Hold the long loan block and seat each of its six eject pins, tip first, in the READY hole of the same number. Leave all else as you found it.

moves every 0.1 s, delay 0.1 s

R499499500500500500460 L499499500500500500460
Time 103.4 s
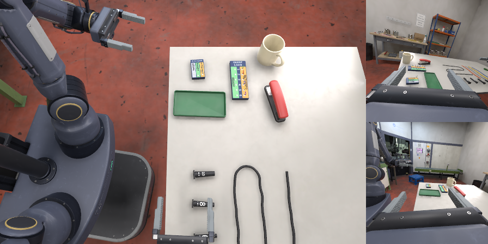C570 R501667263504507600599484497110e439612200 L465667384597507475476486404110e404597357

R502500505499500500460 L505500498501502501460
R507500513498501501460 L514500496504505502460
R513501523496501502460 L524501495506509503464
R518502531494502502500 L532502494508512504500
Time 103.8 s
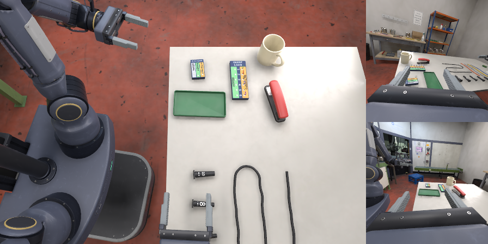C570 R503667267505509599599485496084e439612201 L470667383595510470471490405080e403597357

R521502535493502502500 L537504493509514505500
R521503535493502502500 L537504492509514505500
R521504536494502502500 L538504491509514505500
R520504534494502502500 L536505492509514505500
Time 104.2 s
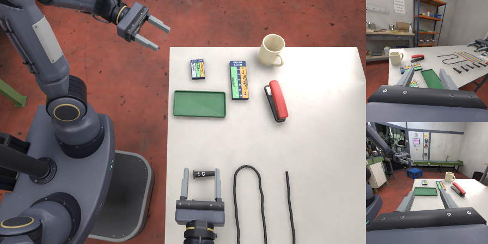C570 R513669282507520598599488496066e445613208 L487669380585522453452499413065e411597361

R520505534493502502500 L536506492510514505500
R520506535493503502500 L536506493510514505500
R520507534494503502500 L536507493509513505500
R520508533494502502500 L536508493509513505500
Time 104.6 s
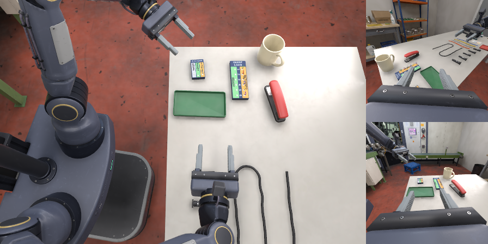C570 R522671298509530595599491494066e452615218 L503672377571537440433506426065e425599364

R520509533493502502500 L535510493509514505500
R520510534493502502500 L535511493510514505500
R519512533494503502500 L534512494510514505500
R518513531494503502500 L533513494509513505500
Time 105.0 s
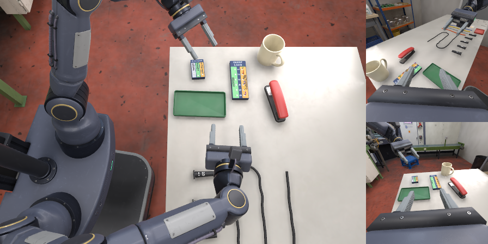C570 R532676313510539591600494492066e459620231 L520677374553551432418509443065e443604364

R518516531493502502500 L533515493509514505500
R519518530494502502500 L532517494509514505500
R518520530494502502500 L531520495509514505500
R517522529493502502500 L530522496509513505500
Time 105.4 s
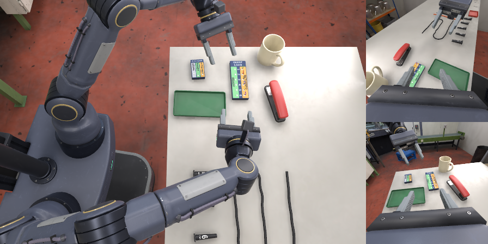C570 R540684327511548587599497490066e465628245 L535685372533564431407508463065e461614363

R516525527493502502500 L528525496510514504500
R515528524494503502500 L525527497510514504500e537541496
R512529521495502501500 L522529497509513505500
R510528517495502501500 L517528497508512504500
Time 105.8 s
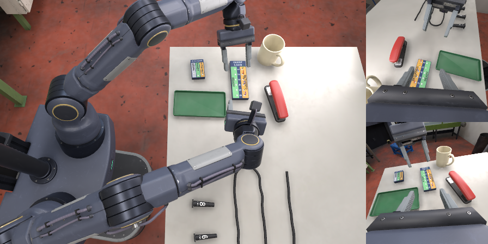C570 R548696339511558581599499487066e470642259 L547696371513576436401504485065e477629362

R506524512495502501500 L511523498506509503500
R503519508496501501500 L507518498505507502500
R501511503 L503510499503504501500
L501504499
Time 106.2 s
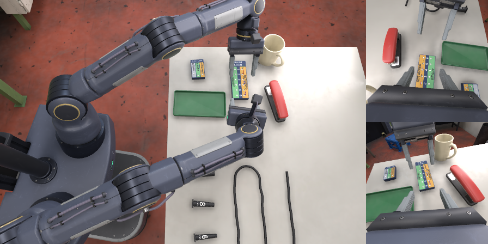C570 R551706345511563577599500486066e473656267 L552706370501582442400500499065e486644362

hold
hold
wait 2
L498498499
R497498498 L497497498
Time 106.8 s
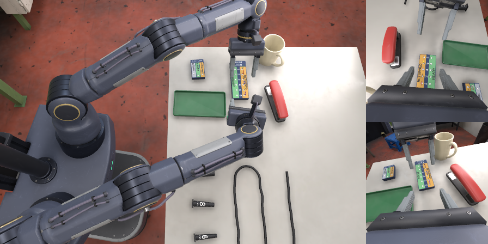C570 R551706344512563577599500485066e473658267 L552707370501582442400500499065e486646362

hold
hold
hold
L499507496
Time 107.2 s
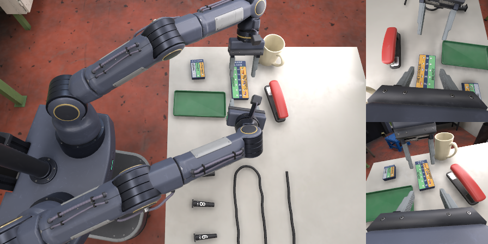C570 R551706344512563577599500485066e473657267 L552707370501582442400500499065e486645362

L498514492
L498518492
L499519495
L499518498
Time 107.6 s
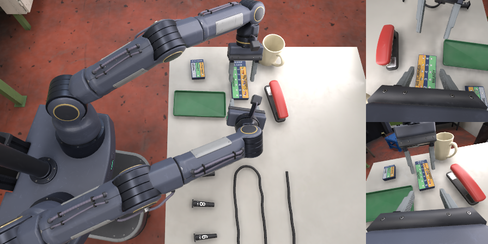C570 R551706344512563577599500485066e473657267 L552712368501582442400500499065e487645360

L498515499
L498509499
L499504499
L499501499
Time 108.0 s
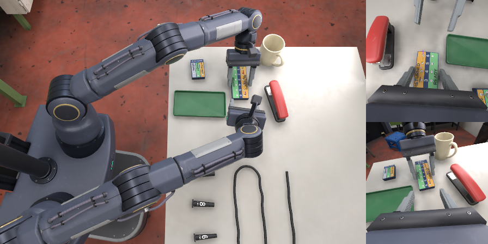C570 R551706344512563577599500485066e473657267 L552719368501582442400500499065e488648360

hold
L499499499500500500460
L499498499500500500460
L498498499500500500460
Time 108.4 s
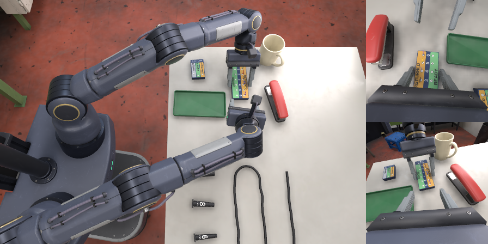C570 R551706344512563577599500485066e473657267 L552720368501582442400500499065e488649361

L498498499500500500460
L499499499500500500490
L499499499500500500490
L499499499500500500490
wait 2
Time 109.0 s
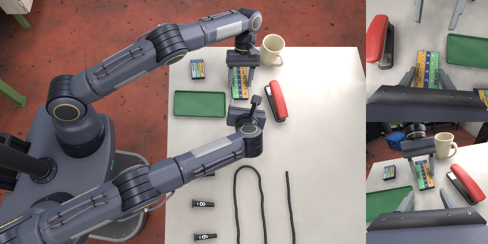C570 R551706344512563577599500485066e473657267 L552720368501582442400500499060e488649361

hold
hold
L499499493500503500500
L499499486500506500500
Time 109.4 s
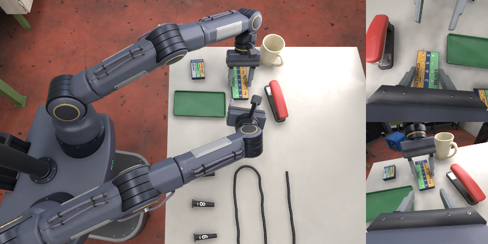C570 R551706344512563577599500485066e473657267 L552720367500582442400500499060e488649361

L500499483500507500500
L500499484500507500500
L499499484500507500500
L499499485500506500510
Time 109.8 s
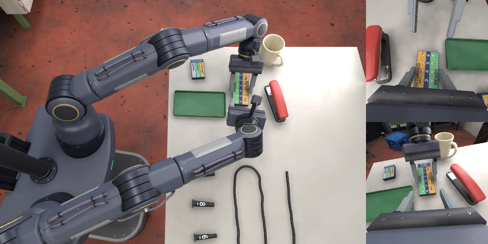C570 R551706344512563577599500485066e473657267 L553720361494582443401500510060e490650358

L499499490500504500506
hold
hold
L499497500
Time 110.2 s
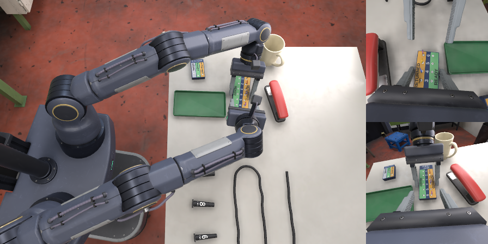C570 R551706344512563577599500485066e473657267 L553720358491582443401500515066e490650356

L499489499
L498480499
L498472499
L499470501500499500460
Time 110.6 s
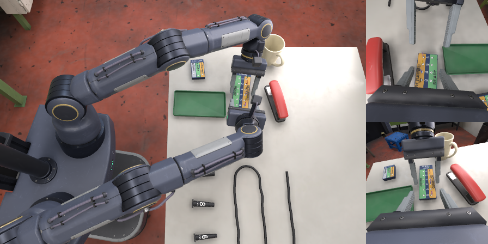C570 R551706344512563577599500485066e473657267 L553714358491582443401500515066e490649356

L501480507500494500460
L504492514499489500460
L505497517497487500500
L506497517497486499463
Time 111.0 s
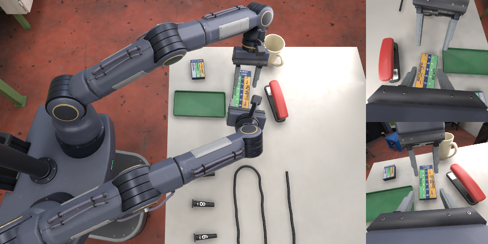C570 R551706344512563577599500485066e473657267 L554707362498581441400500504046e488645358

L505497517498486499500e498501508
L505497517498486500500
L505497517498487500500
L505497516498488499500
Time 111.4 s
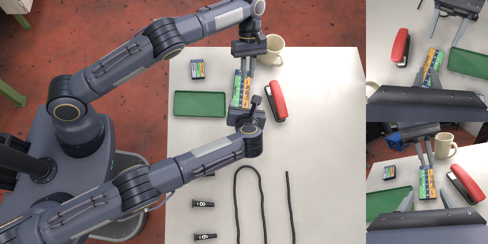C570 R551706344512563577599500485066e473657267 L557706370510579439401500483016e486646363

L503498510499492499500
L500499503500497500500
hold
hold
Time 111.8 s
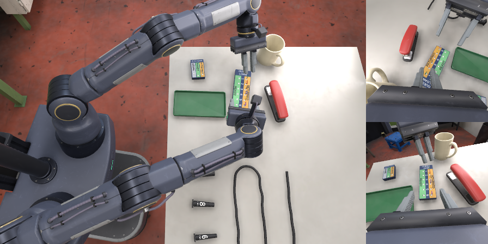C570 R551706344512563577599500485066e473657267 L559706374517578439404500473016e485645365

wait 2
R498507501500501500500 L499501497
R498514503 L499503496
R498520503 L499506496
R499520502 L499508497
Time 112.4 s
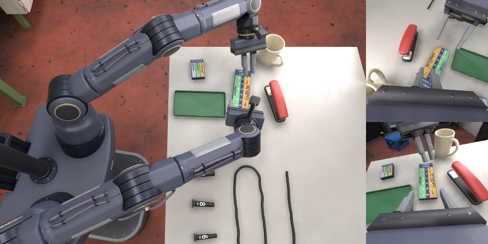C570 R551711345512563577599500485066e473658267 L559707373517578439404500474016e485646365

R499518501 L499510498
R498514500 L499510499
R498509499 L498508499
R498504499 L498506499
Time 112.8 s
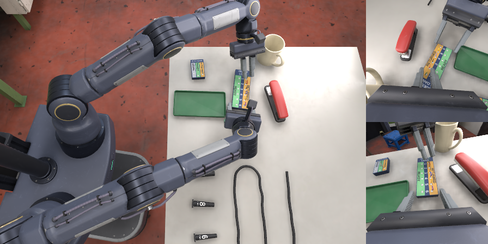C570 R551718346512563577599500485066e474663268 L559712373516578439404500474016e486647365

L499503499
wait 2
R498499499500500500460
R498499499500500500460
R498499498500500500460
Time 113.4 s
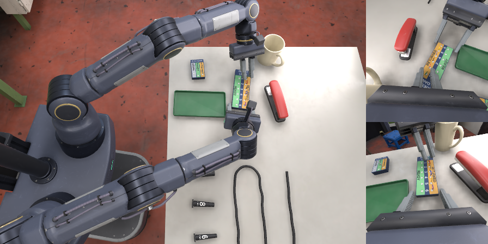C570 R551719346512563577599500485066e474664268 L559713373517578439404500474016e486648365

hold
R498499499500500500490
R498499499500500500490
R498499499500500500490
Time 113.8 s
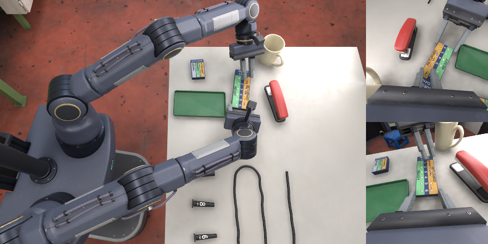C570 R551719346512563577599500485060e474664268 L559713373517578439404500474016e486648365

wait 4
L498499499500500500484
hold
hold
hold
L499499500
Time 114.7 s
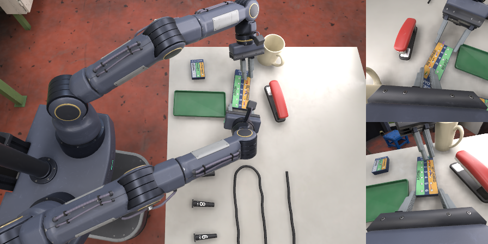C570 R551719346512563577599500485060e474664268 L559713372516578439404500474006e486648365

hold
hold
hold
hold
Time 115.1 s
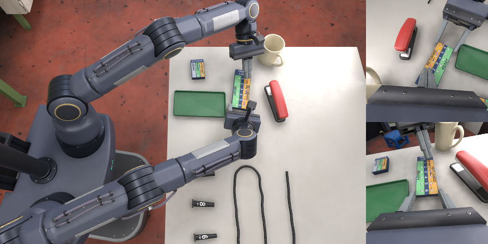C570 R551719346512563577599500485060e474664268 L559713373516578439404500474000e486648365

hold
L499494499
L499489499
L499489499
L497492499
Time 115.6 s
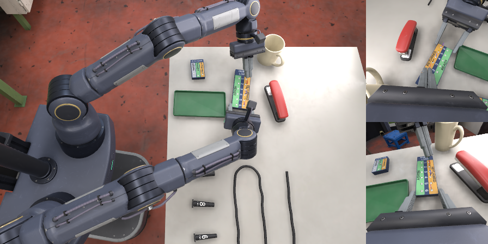C570 R551719346512563577599500485060e474664268 L559711373516578439404500473000e486647365

L490495500
L482497502
L482500502
L488502500
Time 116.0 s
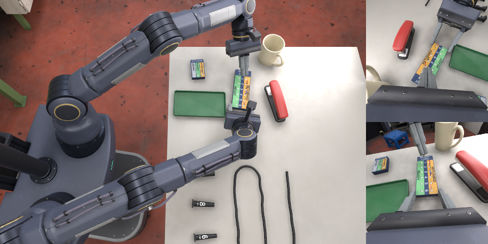C570 R551719346512563577599500485060e474664268 L554710374517578439404500473000e484642364

L494501500
hold
hold
hold
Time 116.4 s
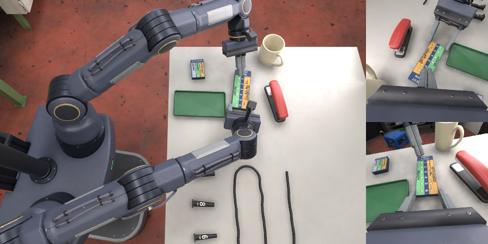C570 R551719346512563577599500485060e474664268 L552710374516578439404500474000e483640364

hold
L499500499
hold
L499501499
L499502499
L499503499
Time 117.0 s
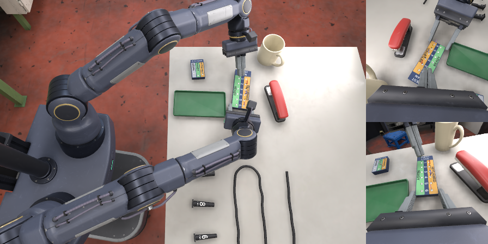C570 R551719346512563577599500485060e474664268 L552711374516578439404500474000e483640364

L498504499
L499504499
L499504499
hold
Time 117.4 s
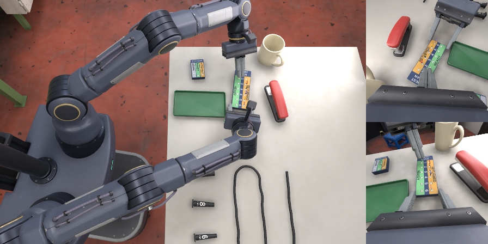C570 R551719346512563577599500485060e474664268 L552713374516578439404500474000e484641364

hold
L498500499500500500516
hold
hold
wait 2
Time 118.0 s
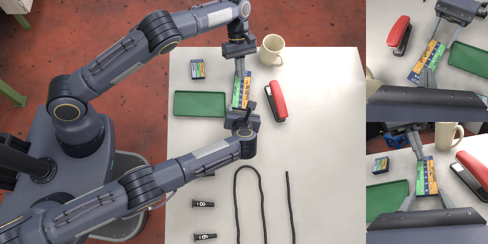C570 R551719346512563577599500485060e474664268 L552714374517578439404500474004e484641364

hold
L499497499
L499489499
L500482498
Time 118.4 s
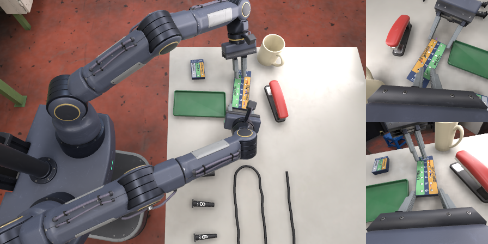C570 R551719346512563577599500485060e474664268 L552714374516578439404500474016e484641364

L505485492
L510492487e506505492
L511498484
L510502485
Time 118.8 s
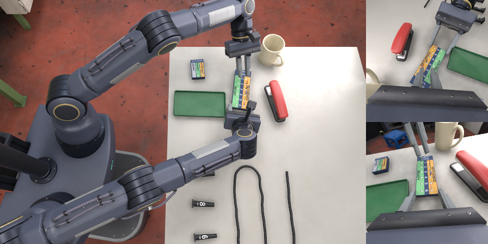C570 R551719346512563577599500485060e474664268 L555708371516578439404500473016e484640362

L505507492
L500510497
L499510499
L499507499
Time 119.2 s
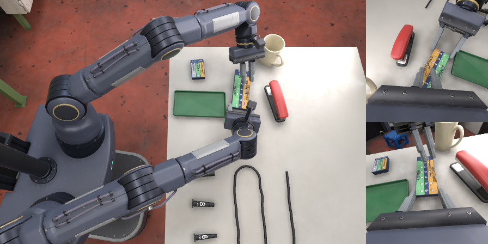C570 R551719346512563577599500485060e474664268 L558711367516578439404500474016e486643360

hold
hold
hold
L499499500500500500484
hold
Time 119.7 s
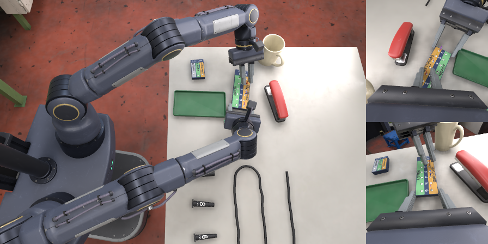C570 R551719346512563577599500485060e474664268 L558713367516578439404500474016e486643361

hold
hold
hold
hold
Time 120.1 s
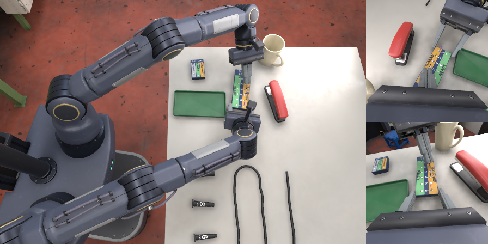C570 R551719346512563577599500485060e474664268 L558713367516578439404500474000e486644361

hold
hold
L498494499
L498489499
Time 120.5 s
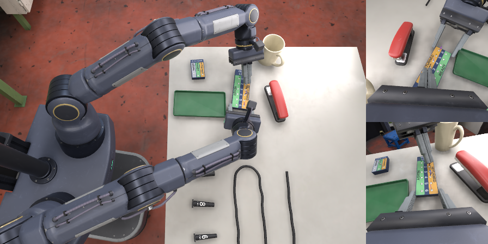C570 R551719346512563577599500485060e474664268 L558713367516578439404499474000e486644361

L499489499
L498493499
L490496500
L483497502
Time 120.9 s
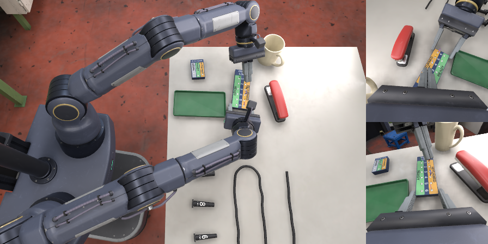C570 R551719346512563577599500485060e474664268 L557710367516578439404500474000e485642361

L483499502
L488502501
L494502500
R499499499
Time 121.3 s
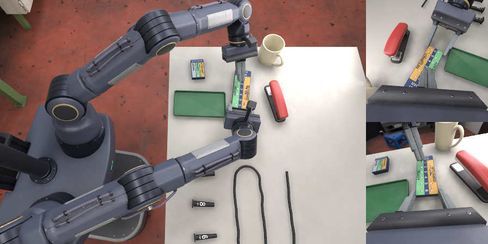C570 R551719346512563577599500485060e474664268 L552710368516578439404500474000e483637360

hold
hold
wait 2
L499500499
L499501499
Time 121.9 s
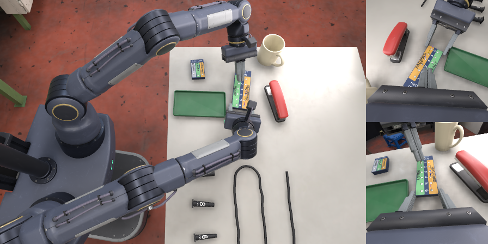C570 R551719346512563577599500485060e474665268 L551711368516578439404500474000e483637360

L499502499
L498503500
L498504499
L499504499
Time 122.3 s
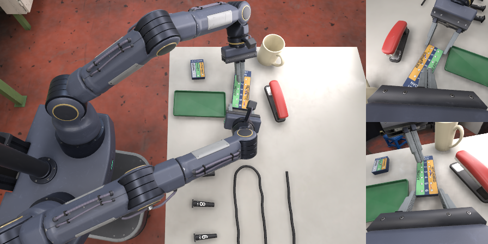C570 R551719346512563577599500485060e474665268 L551712368516578439404500474000e483637360

L499504499
hold
hold
L499500499500500500516
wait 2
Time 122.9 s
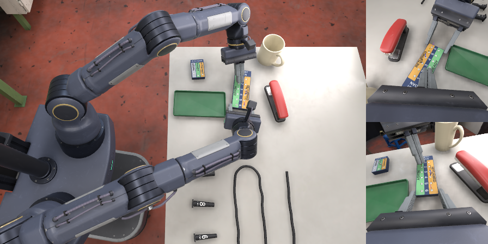C570 R551719346512563577599500485060e474665268 L551713368516577439404500474000e483638361

hold
hold
hold
L498497499
